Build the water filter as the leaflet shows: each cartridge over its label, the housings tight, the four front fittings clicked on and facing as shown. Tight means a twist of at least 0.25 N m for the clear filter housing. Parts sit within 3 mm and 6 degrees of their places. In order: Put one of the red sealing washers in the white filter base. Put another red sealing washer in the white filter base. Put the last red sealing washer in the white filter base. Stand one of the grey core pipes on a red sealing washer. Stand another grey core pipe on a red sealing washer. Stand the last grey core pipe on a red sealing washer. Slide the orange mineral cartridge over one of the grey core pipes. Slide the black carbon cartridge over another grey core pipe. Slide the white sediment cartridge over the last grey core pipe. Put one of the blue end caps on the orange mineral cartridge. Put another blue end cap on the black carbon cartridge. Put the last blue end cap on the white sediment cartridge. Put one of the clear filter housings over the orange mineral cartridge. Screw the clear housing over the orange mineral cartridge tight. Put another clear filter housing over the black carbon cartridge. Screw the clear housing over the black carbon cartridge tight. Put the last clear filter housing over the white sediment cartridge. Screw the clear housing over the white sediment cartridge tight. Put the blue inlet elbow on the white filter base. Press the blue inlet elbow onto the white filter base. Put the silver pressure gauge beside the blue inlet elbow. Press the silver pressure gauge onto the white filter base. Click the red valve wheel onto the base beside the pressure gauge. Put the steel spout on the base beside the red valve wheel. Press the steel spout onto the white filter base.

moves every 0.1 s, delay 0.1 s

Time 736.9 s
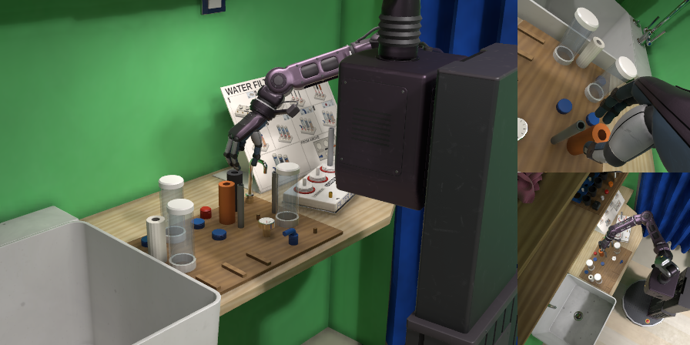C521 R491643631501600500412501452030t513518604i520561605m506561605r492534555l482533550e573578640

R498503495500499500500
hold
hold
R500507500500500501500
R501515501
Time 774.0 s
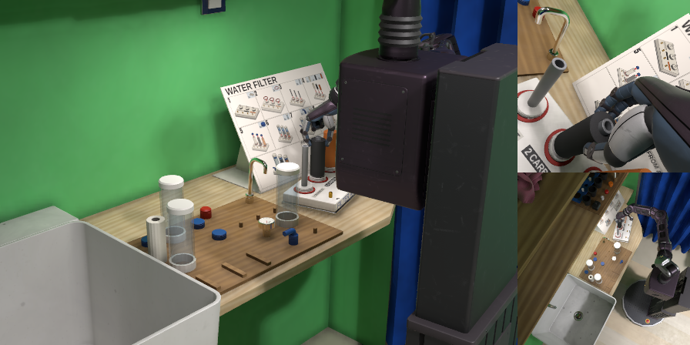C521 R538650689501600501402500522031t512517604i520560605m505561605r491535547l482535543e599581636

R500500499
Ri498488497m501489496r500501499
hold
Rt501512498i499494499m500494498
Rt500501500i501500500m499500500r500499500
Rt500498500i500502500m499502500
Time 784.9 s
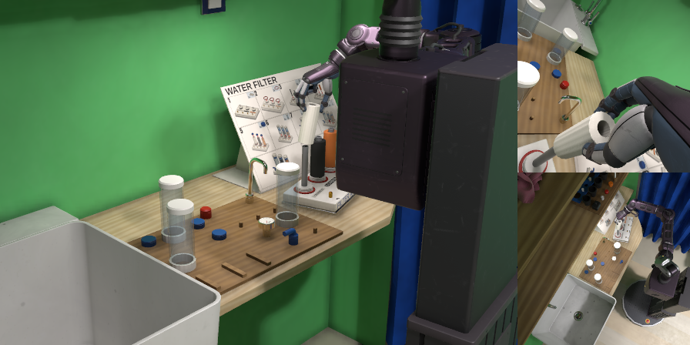C521 R532620671484599498403484484031t513516604i521559605m505560605r491536547l481536543e609577633

hold
R500499499
hold
R500502499
R501505498
R501507498
R500506499
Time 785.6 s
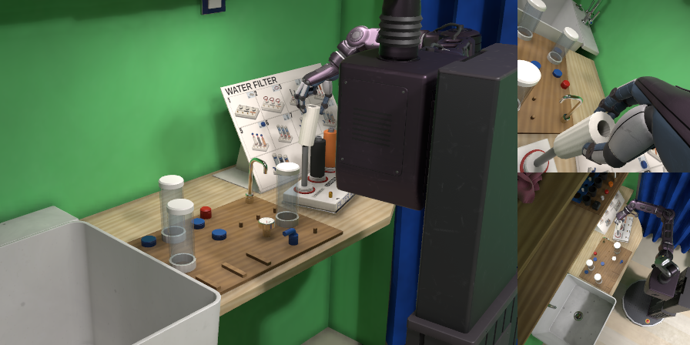C521 R533622671484599498403484484031t513516604i521559605m505560605r491536547l481536543e609577633

R498504499
R496502498500500499500
R493501498501500495500
R491501497502500491500
R490503497502500489500
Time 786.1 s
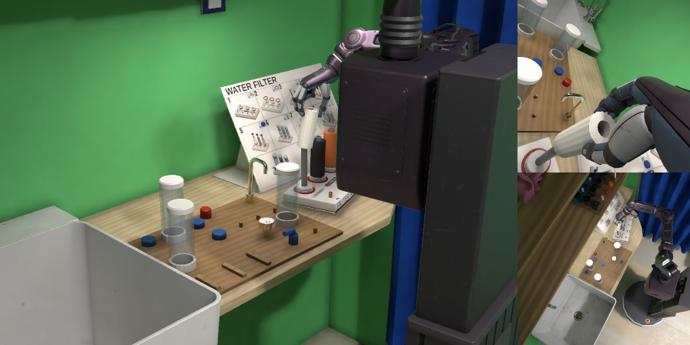C521 R531623671488599498402488483031t513516604i521559605m505560605r491536547l481536543e608577633

R491507498502500490500
R494519499501500493500
R498533499t501523494m500490498
R499542500500500499500e494505503
R500541499e493504504
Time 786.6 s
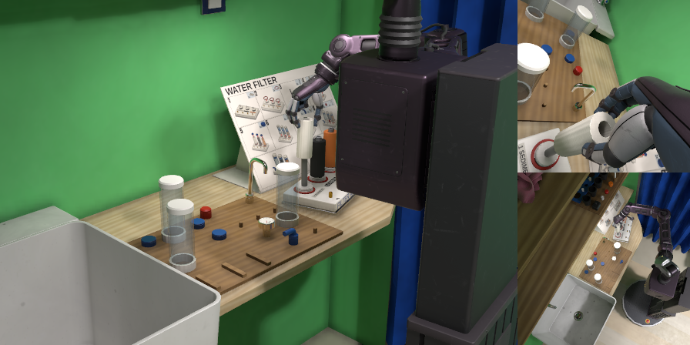C521 R529634671499600500401499483031t513516604i521559605m505560605r491536547l481536543e602578636

R500536498
R500531498
R500524499
R499518499
R499509499
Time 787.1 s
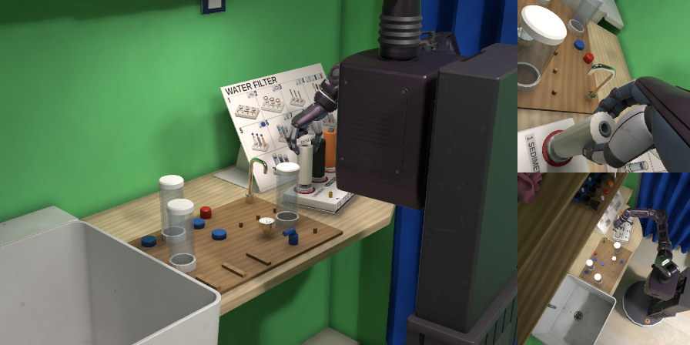C521 R529648670500600500401500483031t513516604i521559605m505560605r491536547l481536543e599580637

R500503499
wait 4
Rt501517496i498492498m500491497
Rt500506499i499497499m500497499
Rt500499500i500501500m500501500
R499499499t500497500i501503500m500503500
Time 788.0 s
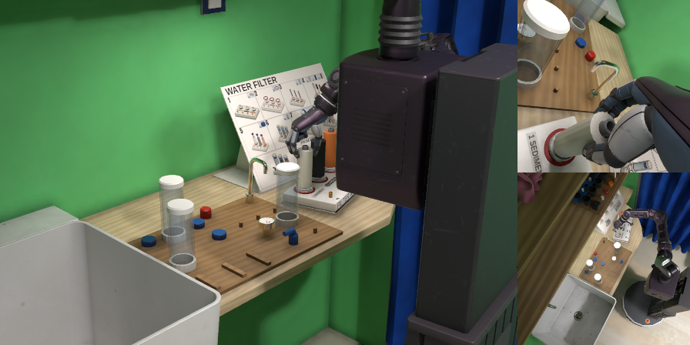C521 R529650670499600500401499483033t513515604i520560605m505560605r491536547l481536543e598581637

Rt500495500i500505500m500505500
Rt500490500i500513500m500512500r500498502l501498502
Rt500493500i499510500m500510500r500499503l501497503
Rt500496500m500506500r500498506l500499503
Rl500499502
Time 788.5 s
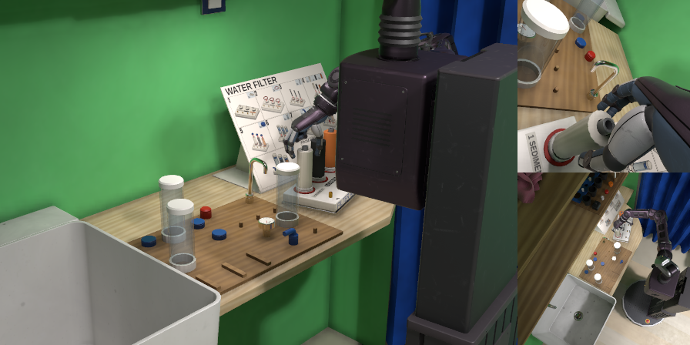C521 R529650671499600500401499483054t513506604i520572605m505572605r491534550l482533545e598581637

Rr500500503l500500502
Rr500500502l500500503
hold
R500497498r500500502l501500501
R500485498l501500501
R498472496
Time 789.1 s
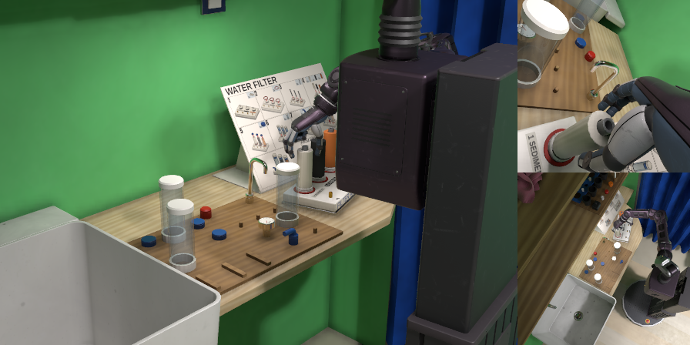C521 R529650670499600500401500483054t513506604i520572605m505572605r491534554l481533549e598581637

R488465486500501500500l500500501
R477466475500502500500
R467479464500503500500
R462493458500503500500
R460504455499503500500
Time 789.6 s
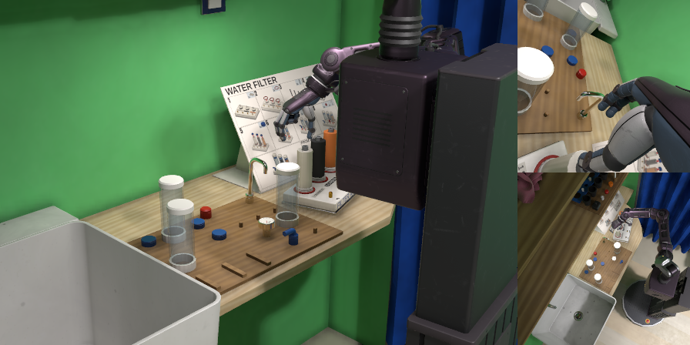C521 R519636660499600501401500486054t513506604i520572605m505572605r491534555l482533549e599577637

R460509456499504500500
R460515456499504500500
R461519457500504500500
R463525458500503500500e459497507
R464528460500503500500e456499505
